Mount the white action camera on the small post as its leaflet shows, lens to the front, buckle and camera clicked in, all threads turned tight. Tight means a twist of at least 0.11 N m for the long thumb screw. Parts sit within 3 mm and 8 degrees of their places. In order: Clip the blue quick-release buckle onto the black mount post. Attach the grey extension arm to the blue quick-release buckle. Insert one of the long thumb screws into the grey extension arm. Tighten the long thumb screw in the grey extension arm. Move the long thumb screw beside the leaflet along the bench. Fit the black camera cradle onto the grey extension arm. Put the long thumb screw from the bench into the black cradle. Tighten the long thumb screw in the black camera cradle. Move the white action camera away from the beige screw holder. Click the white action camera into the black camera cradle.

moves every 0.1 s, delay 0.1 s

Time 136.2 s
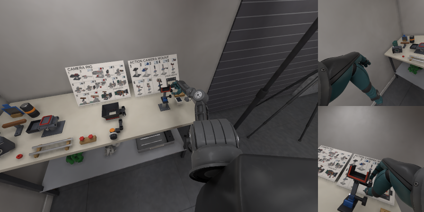C546 R524632417442571541476438575017t515524624i515570625m506543574r490540566e557648299 L383570215489598515598513488096t515512623i521394624m504394625r487393622e451580141 E414546

R501519496
R500531501
R495529514
R491520525i500494500
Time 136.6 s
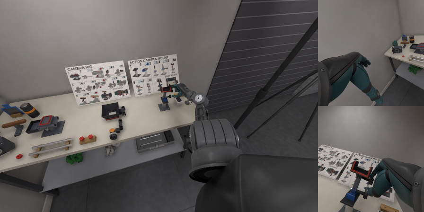C546 R524638416441570542477436574021t515524624i515578626m506543574r490540566e557649295 L383570215489598515598513488096t515512623i521394624m504394625r487393622e451580140 E414546

R491499521i501488499
R497474507e501498515
R503472488i500499500
R508485474
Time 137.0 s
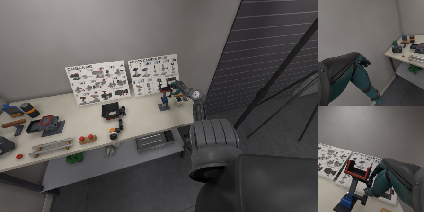C546 R522635422442571540476438575017t515524624i516568625m506543574r490540566e556648302 L383570215489598515598513488096t515512623i521394624m504394625r487393622e451580140 E414546

R508510477
R503527492
R495527515
R490521527
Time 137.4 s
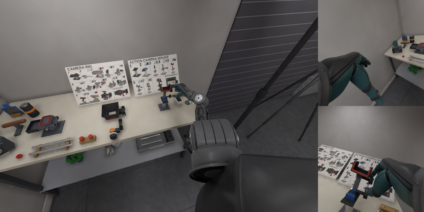C546 R524637416442570542477436574021t515524624i515578626m506543574r490540566e557649295 L383570215489598515598513488096t515512623i521394624m504394625r487393622e451580140 E414546

R492501521i500488499
R497475506i500492499
R503472488i500498500e503499496
R508485475i500501500
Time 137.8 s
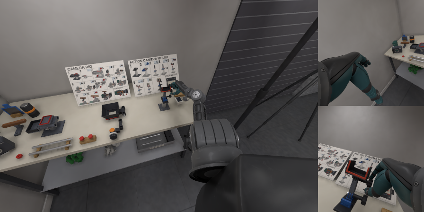C546 R522635422442571541476438575017t515524624i515568625m506543574r490540566e556648302 L383570215489598515598513488096t515512623i521394624m504394625r487393622e451580140 E414546

R507511477
R502528493
R495527515
R491520527i500492499
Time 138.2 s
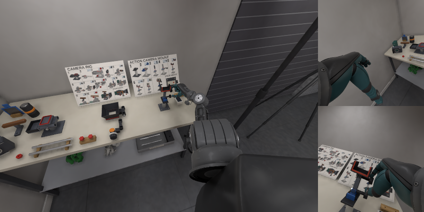C546 R524637416441569542477436574022t515524624i516579626m506543574r490540566e556649295 L383570215489598515598513488096t515512623i521394624m504394625r487393622e451580140 E414546

R491500520i500487499
R498475507i500495499
R503472489i500499500
R508485474i500501500e503502481
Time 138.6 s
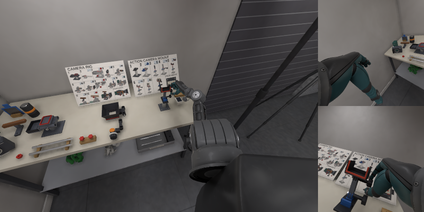C546 R522635422442571541476438575017t515524624i515568625m506543574r490540566e556648302 L383570215489598515598513488096t515512623i521394624m504394625r487393622e451580140 E414546

R507510476
R502527492
R495527515
R491521527
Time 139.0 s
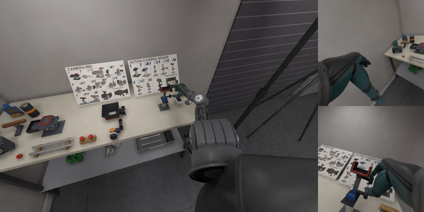C546 R524637416442570542477436574021t515524624i515578626m506543574r490540566e556649295 L383570215489598515598513488096t515512623i521394624m504394625r487393622e451580140 E414546

R492501521i500488499
R497475507
R503472489i500499500
R508486474e503502480
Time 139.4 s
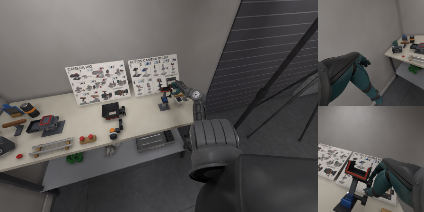C546 R522635422442571541476438575017t515524624i515568625m506543574r490540566e556648302 L383570215489598515598513488096t515512623i521394624m504394625r487393622e451580140 E414546

R507511477e498504477
R502527492e494503486
R495526515
R491521526
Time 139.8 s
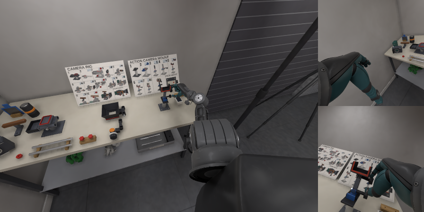C546 R524637416442570542477436574022t515524624i515578626m506543574r490540566e556649295 L383570215489598515598513488096t515512623i521394624m504394625r487393622e451580140 E414546

R491501521i500488499
R497476507
R503472489i500499500
R508485474
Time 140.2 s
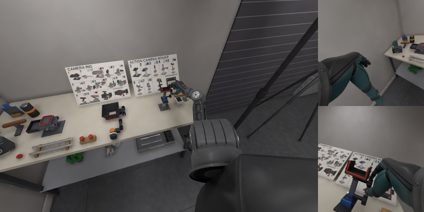C546 R522635422442571540476438575017t515524624i515568625m506543574r490540566e556648302 L383570215489598515598513488096t515512623i521394624m504394625r487393622e451580140 E414546

R507510477
R502527492
R495527515e491502506
R491521527e491500522
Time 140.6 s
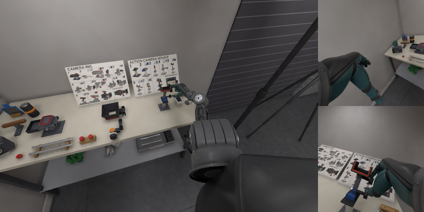C546 R524637416442570542477436574021t515524624i516578626m506543574r490540566e557649295 L383570215489598515598513488096t515512623i521394624m504394625r487393622e451580140 E414546

R493502521i499487499e496498524
R498475507
R503472489i500499500
R508485475
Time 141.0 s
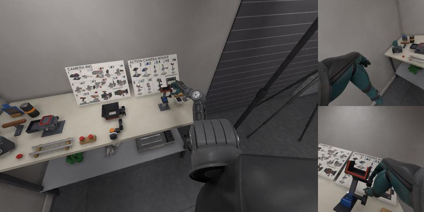C546 R522635422442571540476438575017t515524624i515568625m506543574r490540566e555648302 L383570215489598515598513488096t515512623i521394624m504394625r487393622e451580140 E414546

R507510477i500501500
R502527492
R495527514
R491521526i500493499
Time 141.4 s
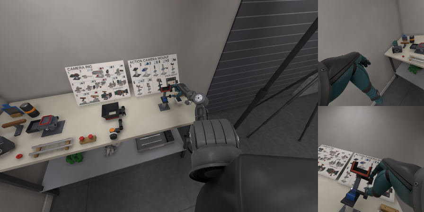C546 R524637416442570542477437574021t515524624i515577626m506543574r490540566e556649295 L383570215489598515598513488096t515512623i521394624m504394625r487393622e451580140 E414546

R490501521i501488499
R497476507
R503472488i500499500e503499497
R508485474
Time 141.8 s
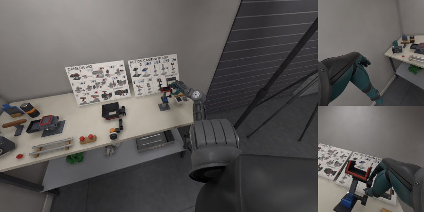C546 R522635422442571540476438575017t515524624i516568625m506543574r490540566e556648302 L383570215489598515598513488096t515512623i521394624m504394625r487393622e451580140 E414546

R507511477
R502528493
R495527515
R491521527
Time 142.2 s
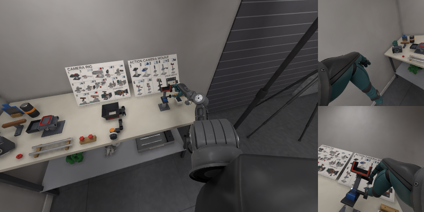C546 R524637416442569542477436574021t515524624i516578626m506543574r490540566e556649295 L383570215489598515598513488096t515512623i521394624m504394625r487393622e451580140 E414546

R491504521i499489499
R495483507i500488499
R502477491i500497500
R506491483i500501500
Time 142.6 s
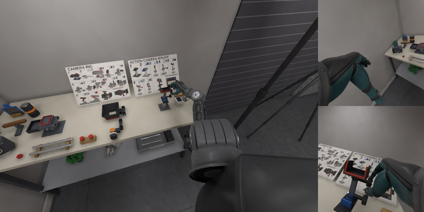C546 R522635422442571541476438574017t515524624i515568625m506543574r490540566e556648302 L383570215489598515598513488096t515512623i521394624m504394625r487393622e451580141 E414546

R504503489
R499505502
R497502509e495500507
hold
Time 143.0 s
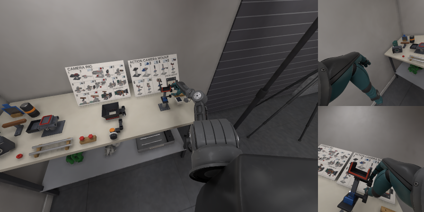C546 R523636420442571540476438575017t515524624i515569625m506543575r490540566e557648299 L383570215489598515598513488096t515512623i521394624m504394625r487393622e451580141 E414546

hold
hold
hold
hold
